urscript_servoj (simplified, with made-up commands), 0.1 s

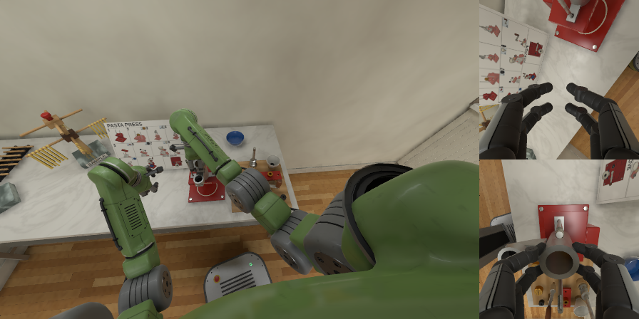R joints -23 14 66 27 52 -137 89, 555 8 235, -1 0 -100, 97 -25 -1, 37, tips 19 -26 145, 18 27 145, -18 28 145, -18 -27 146. L joints 2 -23 61 91 134 128 138, 523 214 261, 45 2 -89, -89 -10 -45, 21, tips 18 19 147, 18 -18 146, -18 -18 146, -18 18 146. Torso joints 802. Base. Camera 104 -24 840, 56 -20 -81, -34 -94 0
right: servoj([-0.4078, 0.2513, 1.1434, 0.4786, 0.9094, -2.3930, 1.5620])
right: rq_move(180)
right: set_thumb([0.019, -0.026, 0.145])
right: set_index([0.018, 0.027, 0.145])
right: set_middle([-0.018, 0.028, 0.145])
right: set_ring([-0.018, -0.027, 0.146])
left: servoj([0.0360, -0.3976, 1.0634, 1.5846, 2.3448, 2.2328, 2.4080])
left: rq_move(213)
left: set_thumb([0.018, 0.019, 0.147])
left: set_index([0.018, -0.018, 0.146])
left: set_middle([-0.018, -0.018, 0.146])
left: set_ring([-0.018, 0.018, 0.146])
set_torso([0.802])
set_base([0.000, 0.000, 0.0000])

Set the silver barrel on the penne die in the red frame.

right: servoj([-0.4075, 0.2521, 1.1441, 0.4764, 0.9120, -2.3949, 1.5640])
right: rq_move(210)
right: set_thumb([0.018, 0.004, 0.131])
right: set_index([0.020, -0.015, 0.123])
right: set_middle([-0.016, -0.014, 0.123])
right: set_ring([-0.016, 0.015, 0.123])
left: rq_move(212)
left: set_thumb([0.018, 0.018, 0.147])
